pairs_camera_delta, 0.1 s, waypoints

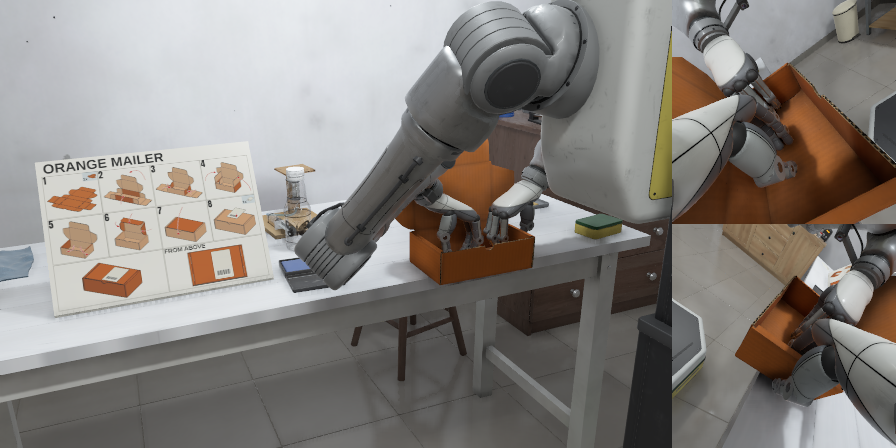R 383 54 1332, 3 95 32, -94 13 -32, 7, tips 17 39 133, 25 62 135, 7 63 134, -11 63 131. L 266 69 1301, 6 96 27, -95 14 -29, 24, tips 15 -30 134, 25 -71 135, 6 -71 135, -11 -71 131. Base. Camera 1263, -3 -95 -32

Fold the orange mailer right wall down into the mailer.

R: position x=+1 y=+2 z=+1 rotation rx=-0.4 ry=+0.1 rz=+0.1 grip=+15 thumb thumb_x=-1 thumb_y=-8 thumb_z=+1 index index_x=+0 index_y=+10 index_z=-1 middle middle_x=+0 middle_y=+9 middle_z=+0 ring ring_x=+0 ring_y=+8 ring_z=+0 | L: position x=+0 y=+12 z=+1 rotation rx=-0.7 ry=-1.0 rz=-0.3 grip=-1 thumb thumb_x=+0 thumb_y=-2 thumb_z=+1 index index_x=+0 index_y=+0 index_z=+0 middle middle_x=+1 middle_y=+0 middle_z=+2 ring ring_x=+0 ring_y=+0 ring_z=+0 | base forward=+0 left=+0 turn_left=+0.0
